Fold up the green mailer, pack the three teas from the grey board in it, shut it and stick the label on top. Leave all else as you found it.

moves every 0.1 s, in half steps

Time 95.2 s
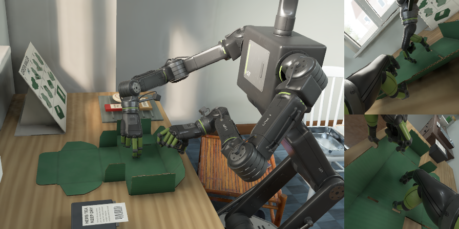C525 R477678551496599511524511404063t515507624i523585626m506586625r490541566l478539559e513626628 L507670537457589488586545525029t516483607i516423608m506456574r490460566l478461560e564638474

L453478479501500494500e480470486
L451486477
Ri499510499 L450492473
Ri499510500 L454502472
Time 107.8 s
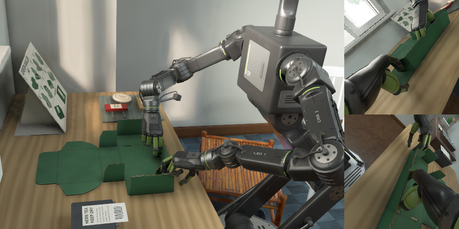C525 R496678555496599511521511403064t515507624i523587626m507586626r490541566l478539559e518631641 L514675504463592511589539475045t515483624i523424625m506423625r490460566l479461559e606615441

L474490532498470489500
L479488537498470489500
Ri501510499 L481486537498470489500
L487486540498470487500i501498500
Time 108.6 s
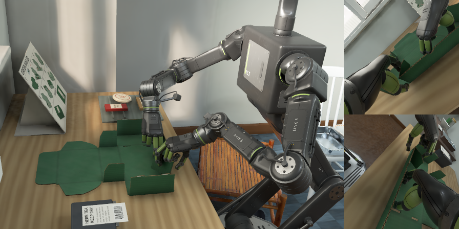C525 R496678555496599510521511403064t515507624i523587625m507586625r490541566l479539559e518631641 L510671516474596498596527507046t515483624i524422625m506422625r490460566l479461560e588631453

Ri502508499
hold
Rm499502501 Lt500498500i500503500m500502500
L497498504t500488500i500513499m500512500
Ri502508500 L494498509i499514499
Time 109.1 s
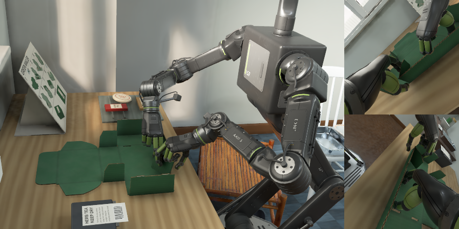C525 R496679555496599511521511403064t515507624i523587625m507586625r490541566l479539559e518631641 L510671516474597498596526507044t515482624i524423626m506424625r490460566l479461560e587632453

L494498511t500489500i499514499m500512500
Ri502507500 L494498511t501503500i500501500m500505500
L494498513t501498499i500501499m500501499
Rm498502501 L494498513t503480494i499508497m500507496r500500498l500500499
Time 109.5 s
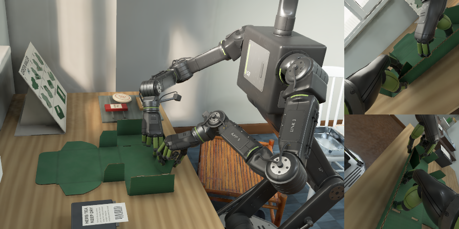C525 R496679555496599511521511403064t515507624i523587625m507586625r490541566l479539559e518631641 L509670519474597498596526507027t515477625i524434625m506436625r490460566l479461560e585633455

L496498511t503467488i498516495m499513494r500500497l501500497
Ri503506501m498502502 L494496511t503475491i498512496m499509496
L494496511t502484494i499510497m500505498r500500497l501499497
L494496513t503483493i499509496m500503498r500500497l500500498
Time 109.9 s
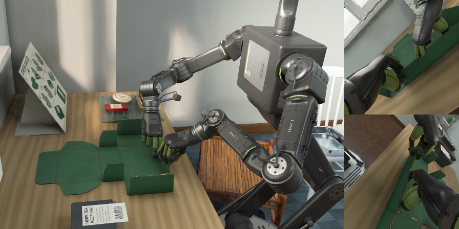C525 R496678555496599511521511403063t515507624i524586625m506585625r490541566l479539559e518631641 L509670521475597498596525508003t515462621i522442623m506446621r490460563l479460557e584635457

L493496517t503482492i499509496m500504498r500500497l500500498
Rm499504501 L492496521t504478491i498513496m500507498r500500497l500500498e484502509
L494496521t504481493i499511497m500506499r500500497l500499498e484502507
Lt505484495i500507499m500504500l500499498
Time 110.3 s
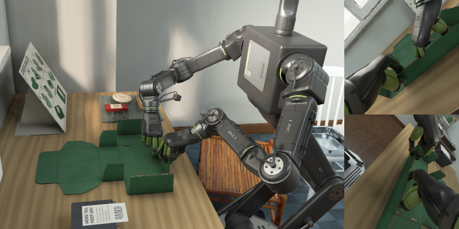C525 R496678555496599511520512403062t515507624i524585626m506584626r490541566l479539559e518631641 L508670522474597497596526508002t512463622i522444623m506448621r491460559l479460554e582635458

Rm500505501 Lt505489497i501503499m499500500r500499498l500499498
Lt506494499i500501500m500498501l500499498
Ri502508500m500506501 Lt505498500i501500500m500497501
Lt503501501i500499500r499499499l500499499
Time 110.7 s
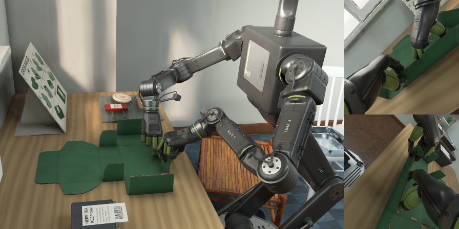C525 R496678555496599511520511403064t515507624i524586626m506586625r490541566l479539559e518631641 L508670524474597498596526508006t515464623i523442625m506445623r491459557l478459551e581635458

Lt500502501m500496502r499498499
Lt499500500i500502500m500499502r499499501l500501501
Ri501506500 Lt499500500i500502500m500499501l500501501
Rm500504501 L498482500i500501500
